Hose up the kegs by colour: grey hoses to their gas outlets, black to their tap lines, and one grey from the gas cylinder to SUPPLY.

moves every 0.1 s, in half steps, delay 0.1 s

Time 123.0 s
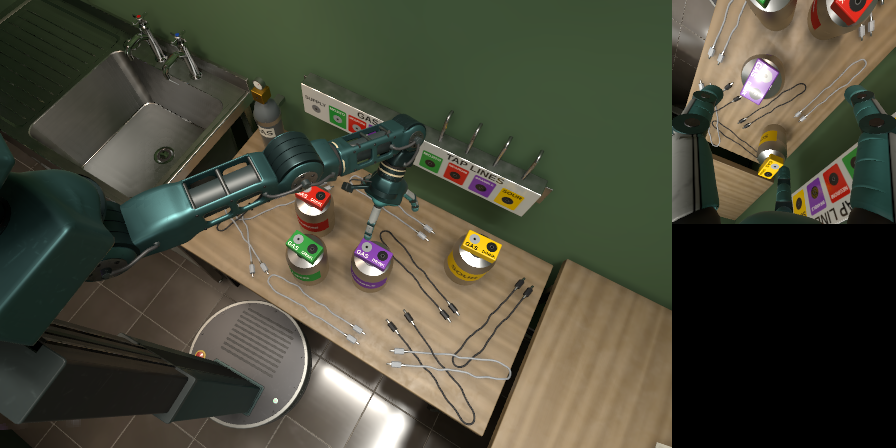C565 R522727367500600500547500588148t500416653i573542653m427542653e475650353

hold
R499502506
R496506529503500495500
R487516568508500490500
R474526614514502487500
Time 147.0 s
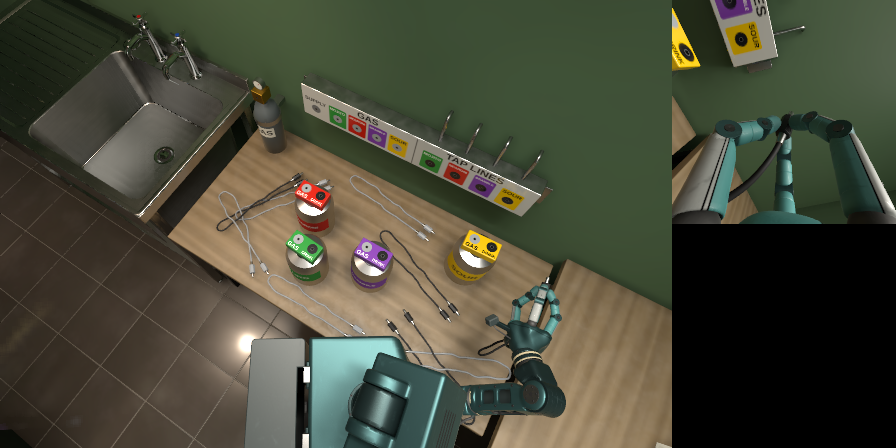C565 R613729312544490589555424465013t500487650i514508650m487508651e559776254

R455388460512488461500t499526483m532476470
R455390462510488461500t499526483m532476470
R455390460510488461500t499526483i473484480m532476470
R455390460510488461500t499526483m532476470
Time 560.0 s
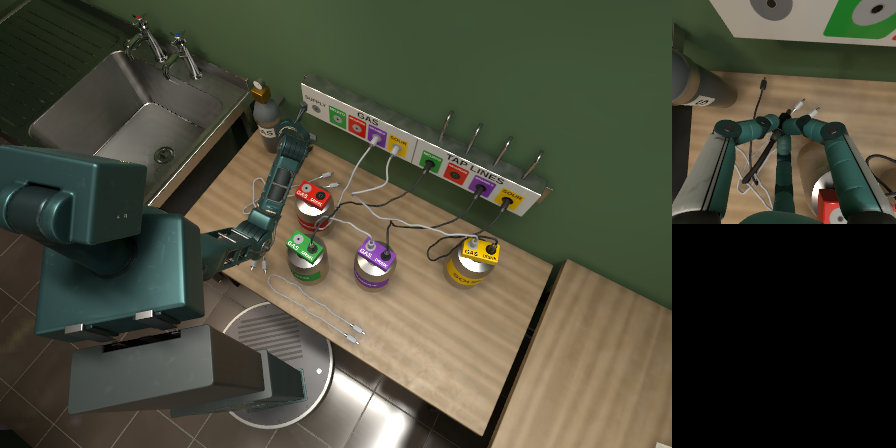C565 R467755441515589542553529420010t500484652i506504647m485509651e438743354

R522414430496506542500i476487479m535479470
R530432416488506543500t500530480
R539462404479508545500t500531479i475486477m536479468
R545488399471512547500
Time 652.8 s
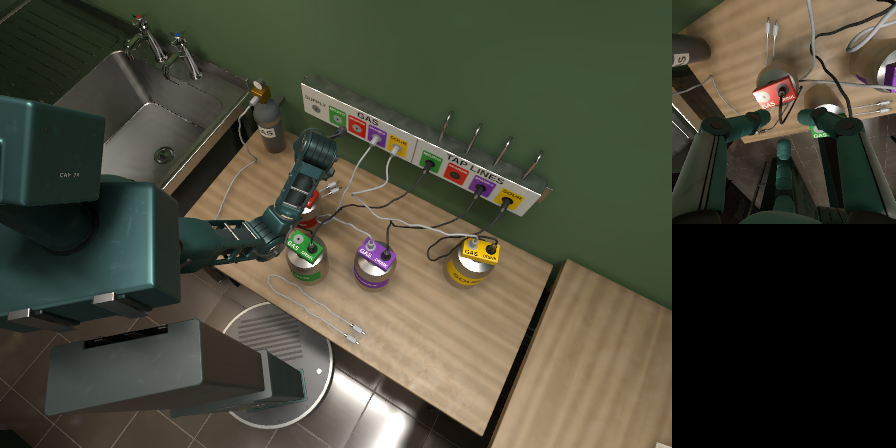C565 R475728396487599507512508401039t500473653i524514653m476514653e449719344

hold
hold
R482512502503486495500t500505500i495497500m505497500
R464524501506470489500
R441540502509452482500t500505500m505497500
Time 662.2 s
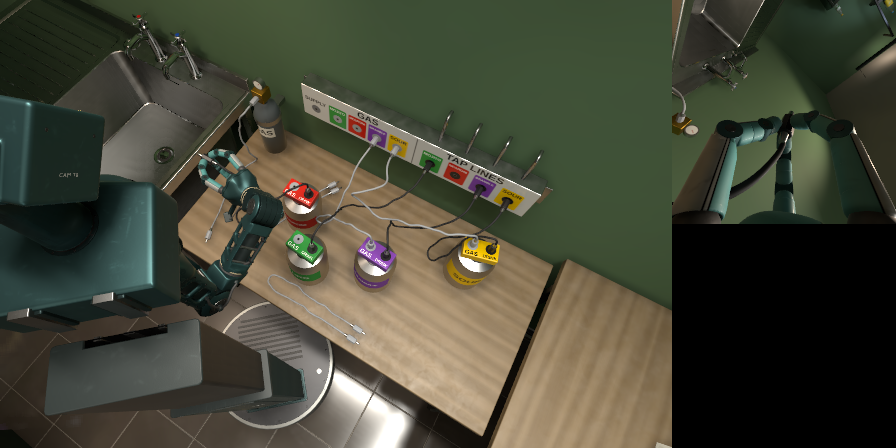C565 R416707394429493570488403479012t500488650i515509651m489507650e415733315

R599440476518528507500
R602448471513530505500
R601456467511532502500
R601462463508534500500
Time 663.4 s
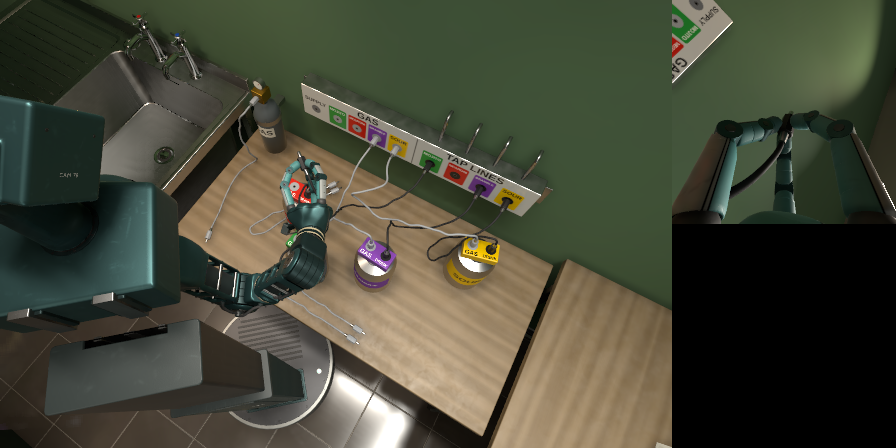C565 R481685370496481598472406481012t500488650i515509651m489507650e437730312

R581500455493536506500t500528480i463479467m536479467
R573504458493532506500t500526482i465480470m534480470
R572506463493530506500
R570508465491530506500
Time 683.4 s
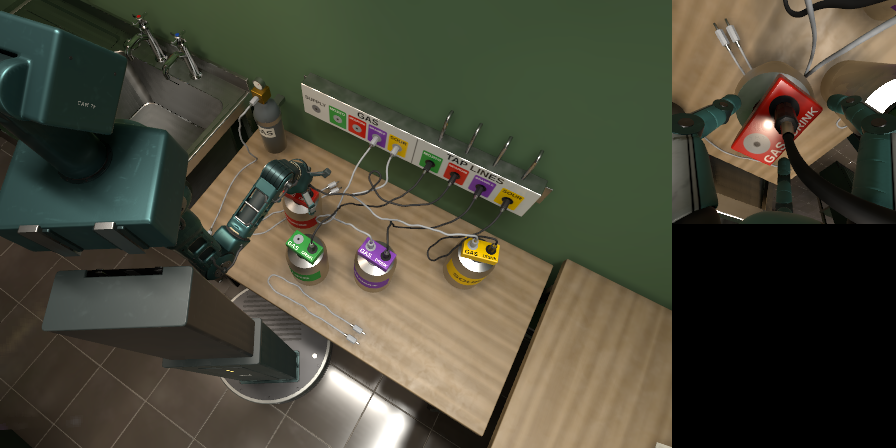C565 R463769399500600500460500408111t500436653i555532652m445532653e414733337

Rt500504500i498499500m502499500
Rt500507500i496497500m504498500
R500500500t500505500
Ri496497500m504498500
Ri496497500m504498500
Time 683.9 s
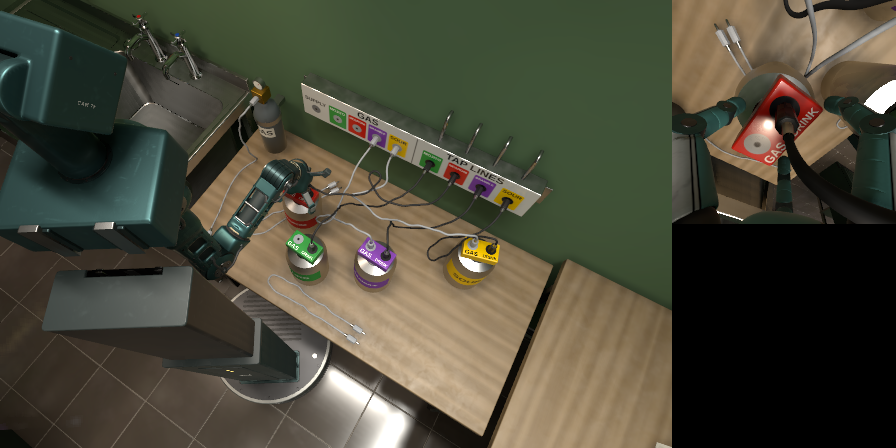C565 R463769399500600500460500408102t500442653i552530652m448530653e414733337

Rt500501500i496497500m504498500
Rt500502500i496497500m504498500
Rt500503500i496497500m504498500
Rt500503500i501500500m504498500
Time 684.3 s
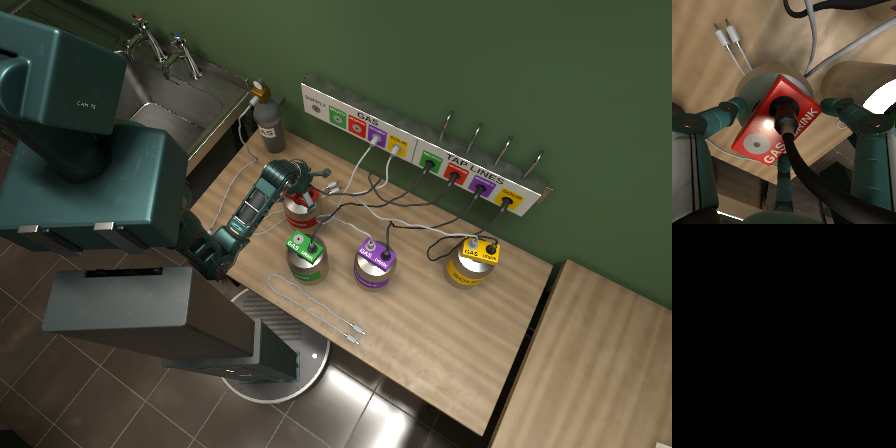C565 R463769399500600500460500408095t500443653i548528652m452528652e414733337

Rt500503500i501500500m504498500
Rt500504500m504498500
Rt500504500m504498500
Rt500505500m504498500
Rt500505500m504497500
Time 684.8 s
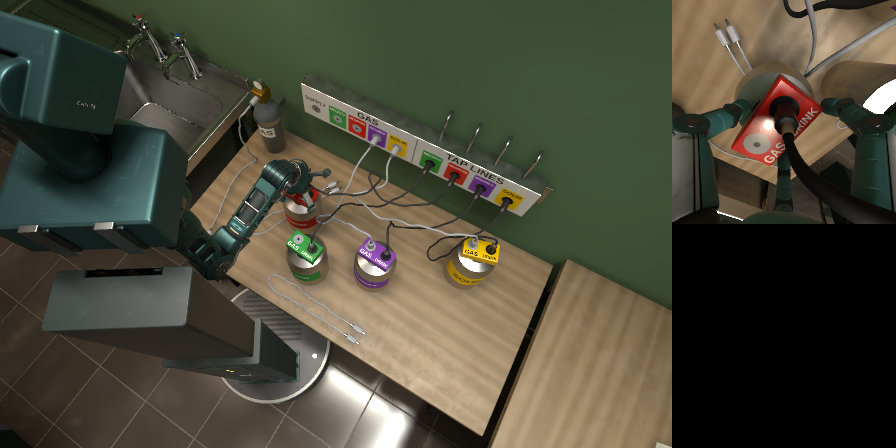C565 R463769399500600500460500408088t500448653i549528652m457525652e414733337

Rt500505500m504497500
Rt500505500m504497500
Rt500499500m504497500
Rt500499500m504497500
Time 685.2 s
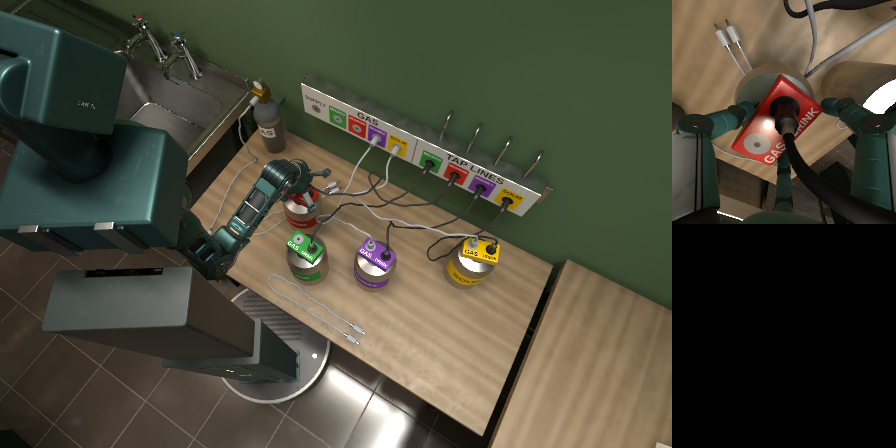C565 R463769399500600500460500408081t500453653i549528652m463522653e414733337

Rm504497500
Rm505497500
Rm505497500
Rt500508499i490494500m509495498
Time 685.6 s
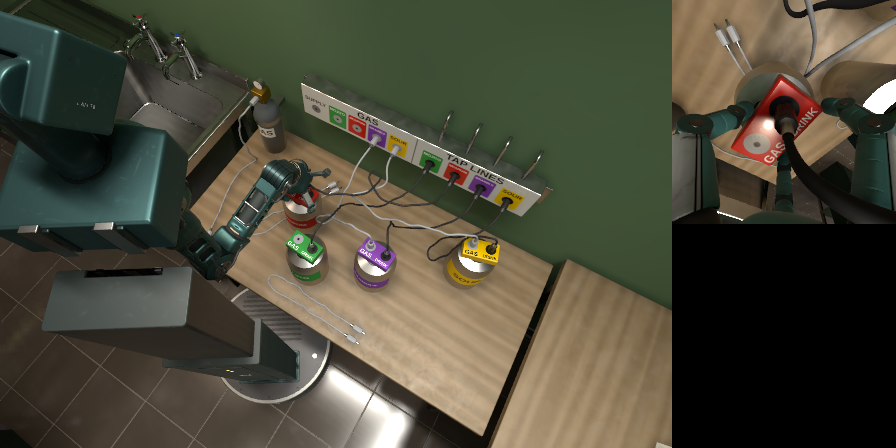C565 R463769399500600500460500408078t500451653i549528652m468519653e414733337

Rt500526493i468481493m528484487
Rt500541484i451472479m543475471
Rt500547480i453473476m543475467
Rt500551478i467480483m537477471
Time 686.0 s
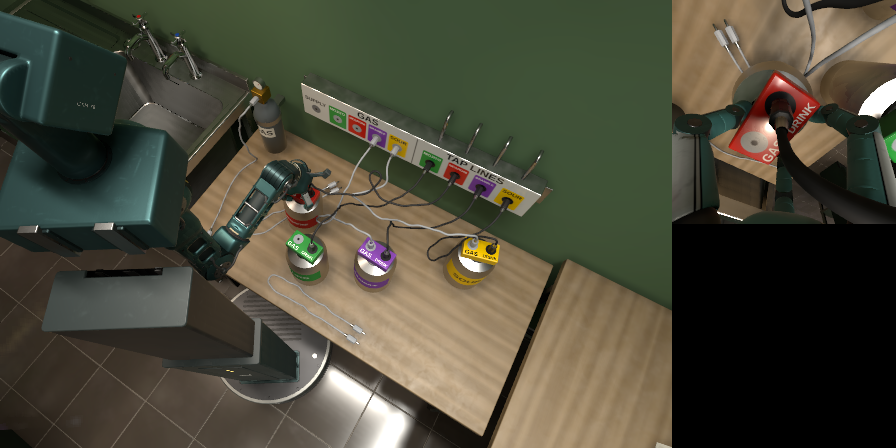C565 R463770399500600500460500409053t500447652i524514648m479512650e413733337

Rt500551481i482487491m533478473
Rt500551481i485488493m531478474
Ri486488493m530476474
R499496506i487487493m529475474
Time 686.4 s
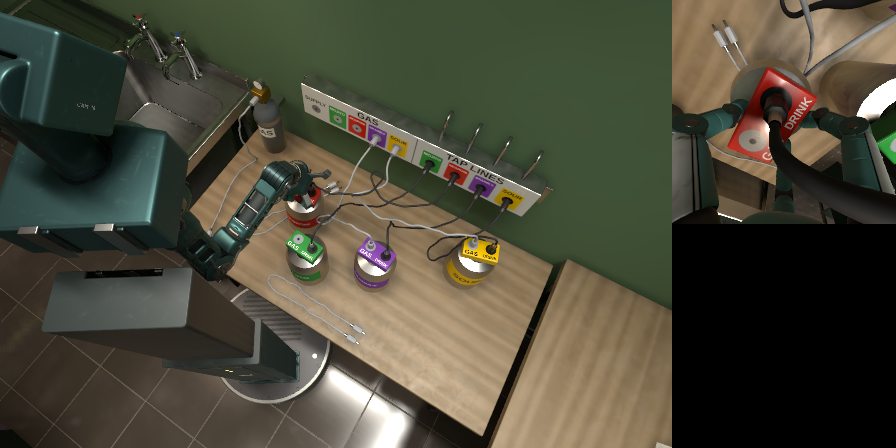C565 R463770398500600500460500409052t500447652i522513648m480512649e413733337

R499488506i487486493m528474474
R502478508i488485493m528472474
R514474507i489484493m527471474
R527474505i473485483m535480471
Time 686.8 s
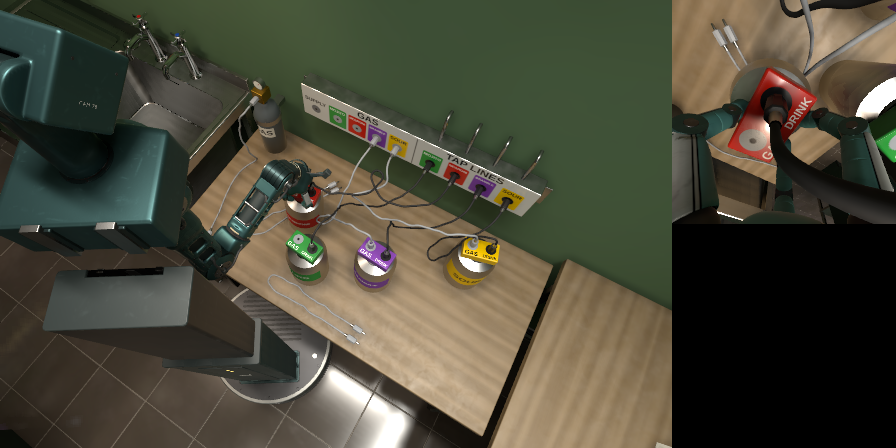C565 R463769399500600499460499408052t500446652i522513648m480512649e414733337

R539476502
R543464501
R537472501
R523486501
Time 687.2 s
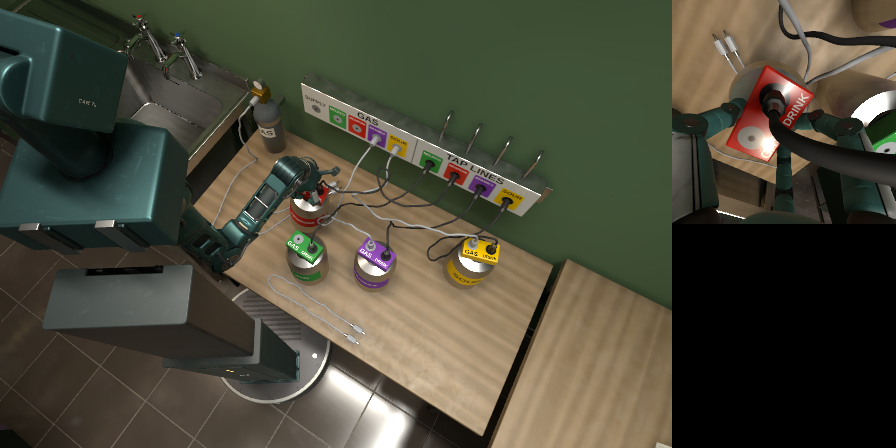C565 R470767399498600497460497408046t500443653i517510647m484509648e418733341

R508498500t500555480i480488486m529483474
R502502498
hold
hold
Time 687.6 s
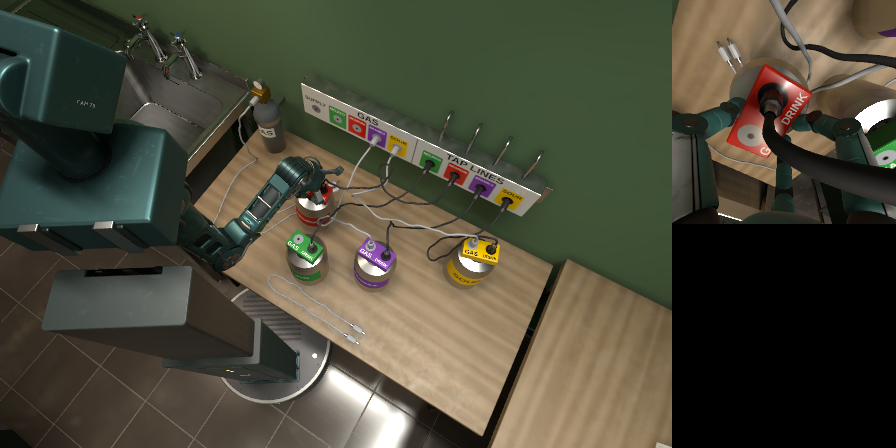C565 R472768400499600499461499408045t500443653i516509646m485508647e419733342

R505500497
Ri482490488m528484476
R503500495
hold
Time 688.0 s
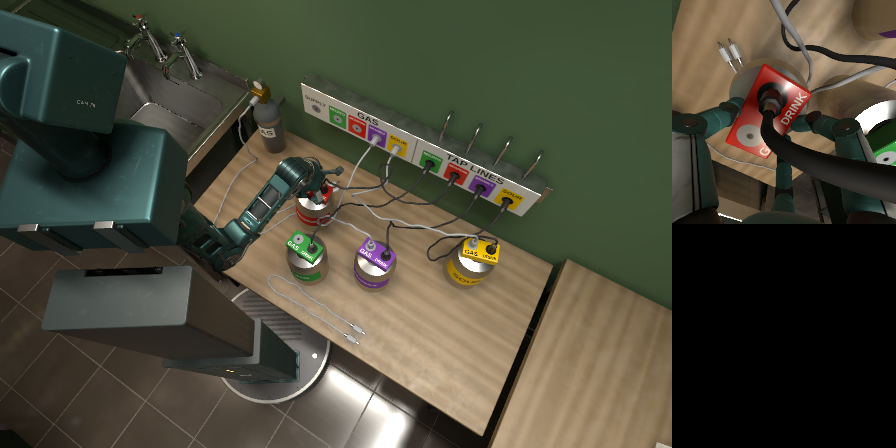C565 R472768400500600499461499408044t500442653i515509646m486508647e419733342

hold
Ri484490489m526485478
hold
hold
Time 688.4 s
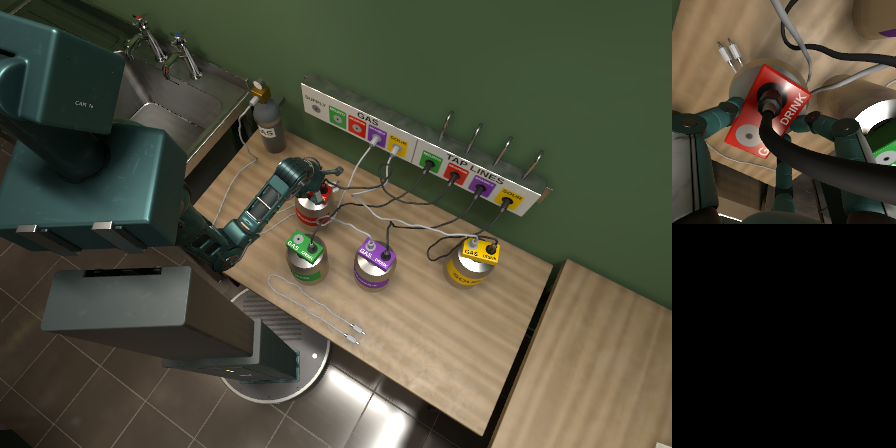C565 R472768399500600499460499408043t500441653i514508646m487507646e419733342

Ri485490489m524485479
Ri485490489m524485479
Ri485490490m524485480
Ri486490490m523485481
R502486500500500500500i486490490m523485481
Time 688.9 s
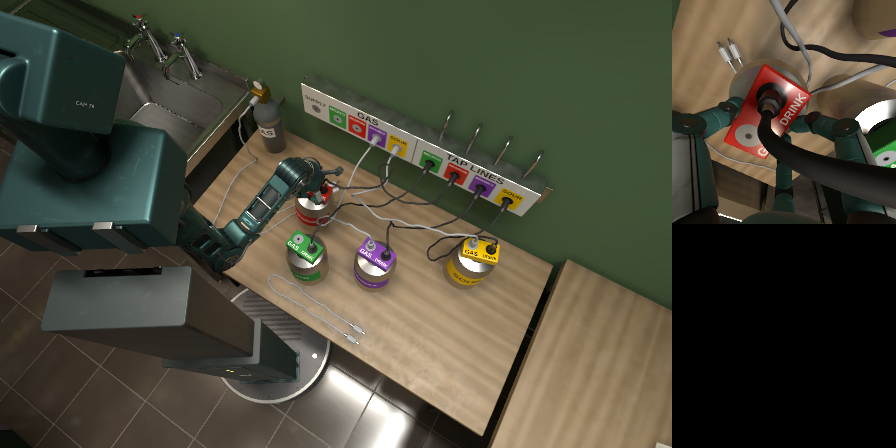C565 R472768399500600499460499408043t500441653i514508645m488507646e419733342

Ri486490490m523485481
R504488499i483490488m525485477
hold
hold
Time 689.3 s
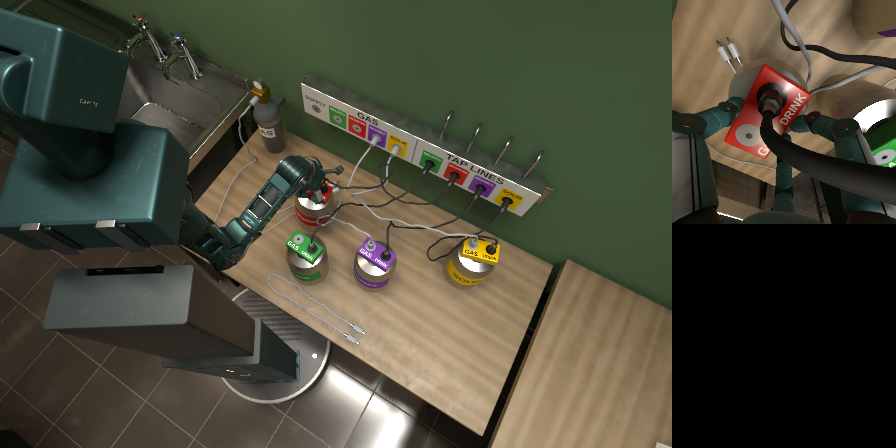C565 R472768400499600498461498408043t500441653i514508646m488507646e420733343

hold
R501492496507504496500
R503510493509504494500t500545489i487493491m520488484
Rt500516499i495497498m507496496
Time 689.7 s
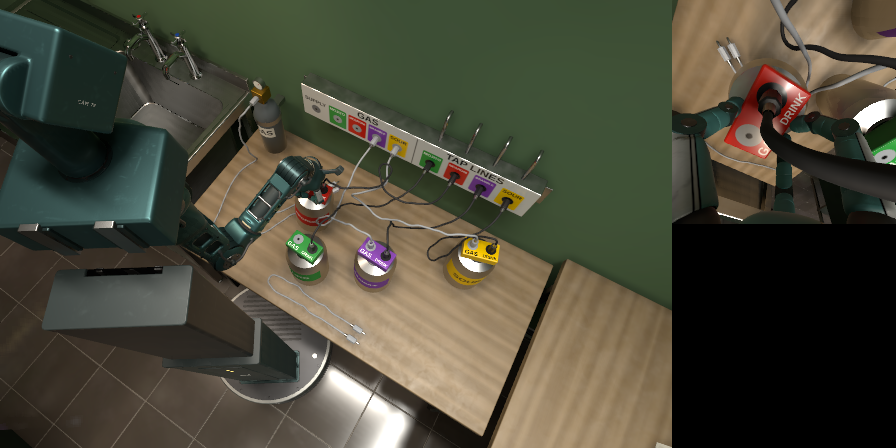C565 R472768400499600499460499408043t500441653i514508646m488507646e419733342

Rt500499500i501500501m500500501
Rt500499500i502501501m498501501
Rt500499500i503502501m498501501
Rt500499500i503502500m498501500
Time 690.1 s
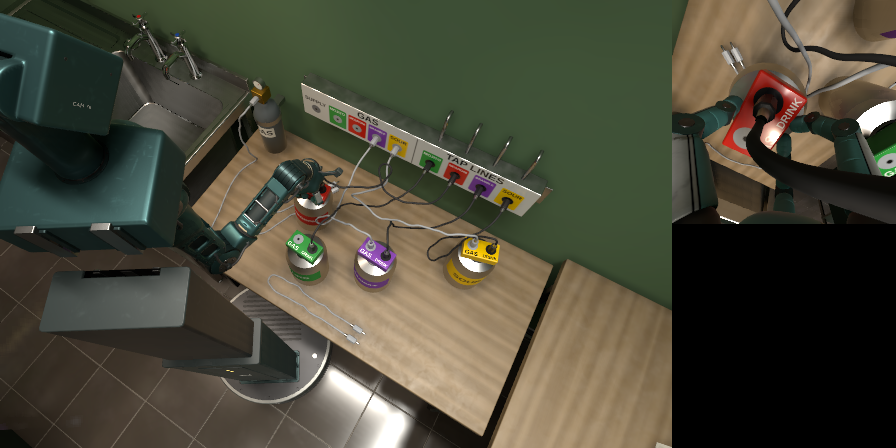C565 R472768399502600502460502409046t500439652i515508646m487508646e418733341

Rt500496500i508505502m492504502
Rt500491500i524514505m477513504
Rt500487500i539523504m461522503
Rt500490500i542524500m456526499
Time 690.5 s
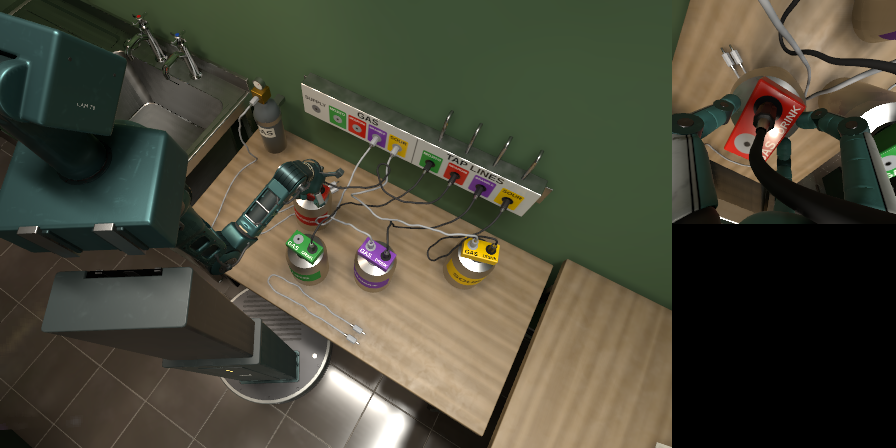C565 R473768399502600503459503409065t500434652i525515649m477514649e417733340

Rt500496500i523513499m477513500
Rt500501500i503502500m496502500
R497498496t500503500i493496502m506497502
R498482498t500504500
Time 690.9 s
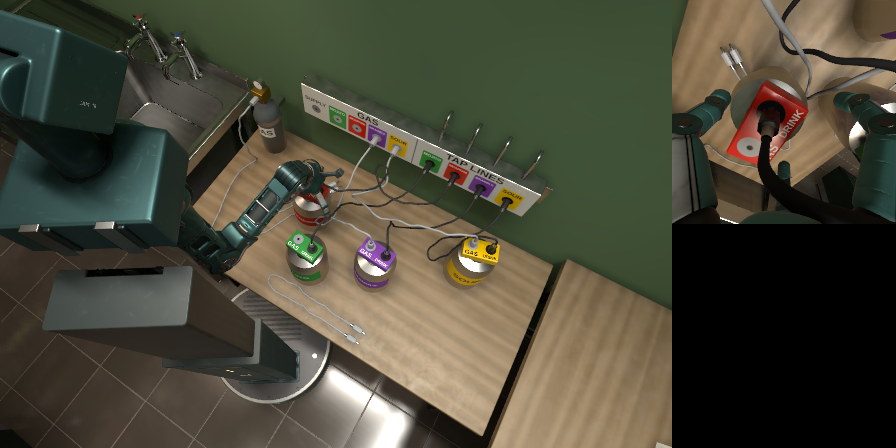C565 R473769399502600502459503409125t500425653i561535651m441534651e417733340

R498464500t500504500
R498450500t500504500
R500442498t500504500
R500438498t500504500
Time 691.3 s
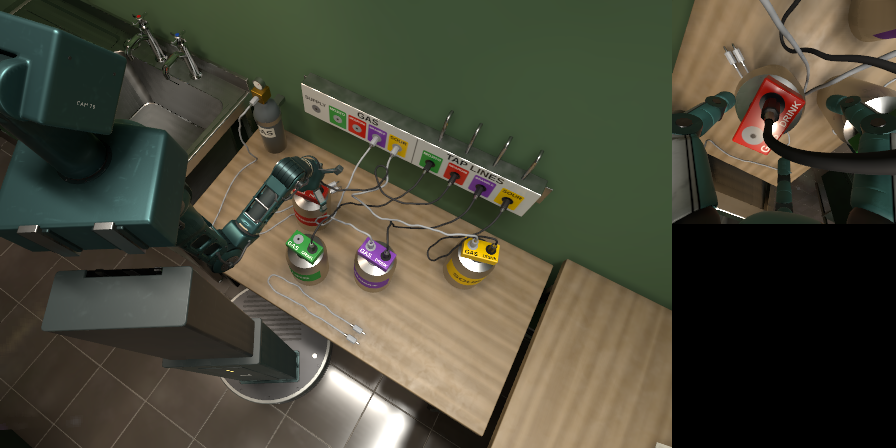C565 R472762399502600502459503409114t500430653i554531653m446531652e419733342

R500438498t500505500
R498440498t500505500
R500440498
R500448500
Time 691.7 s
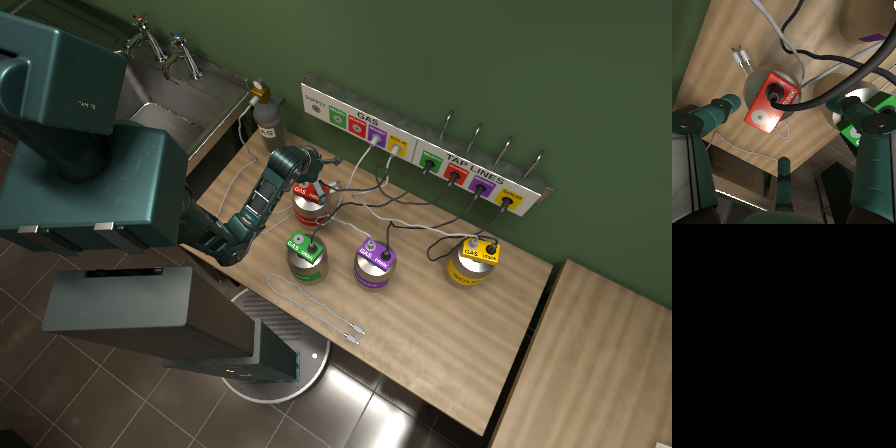C565 R472750398502600502459503409109t500436653i554531653m446531652e424732346

R500458500
R498476500
R500490500
hold
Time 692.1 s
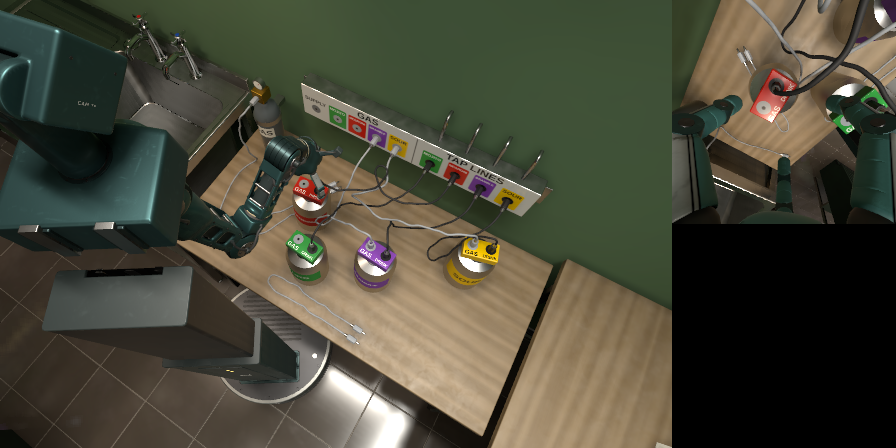C565 R472741398502600502459503409108t500438652i554531653m446531652e429731350

hold
R482496512t500501500i498499500m502499500
R464494524t500503500i496498500m504498500
R451492530t500504500i496498500m504498500
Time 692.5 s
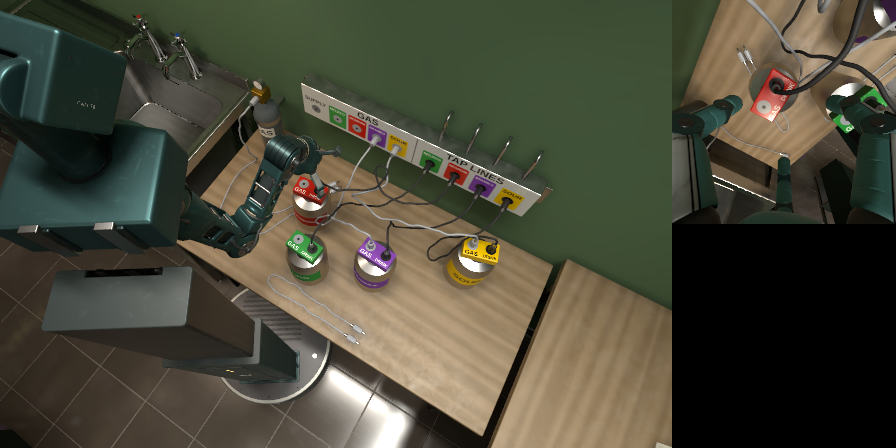C565 R470740400501600502459502409107t500438652i553531653m447531652e428731351

R448490533i496498500m504497500
R450492533500498500500t500502500i496498500m504497500
R466496521500496498500t500502500i496498500m504497500
Rt500503500i496498500m504497500
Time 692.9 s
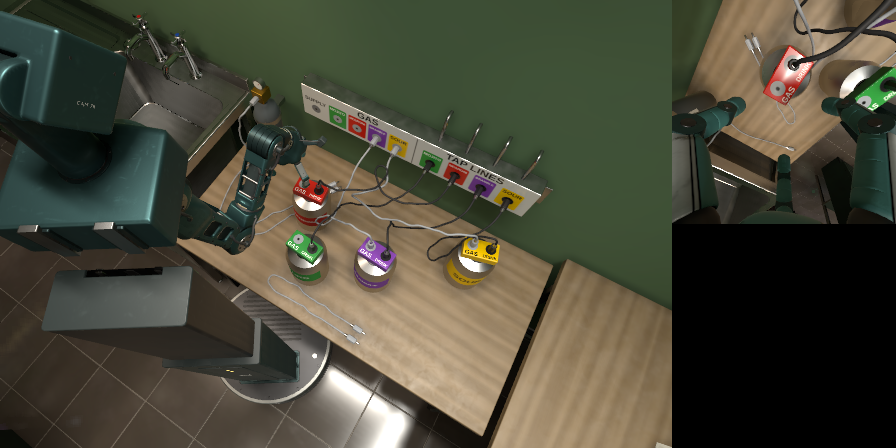C565 R461739406502600502460502409098t500442652i549528653m451528652e426731353

Rt500503500i496498500m504497500
Rt500503500i496498500m504497500
Rt500504500i496498500m504497500
Rt500505500i496498500m504497500
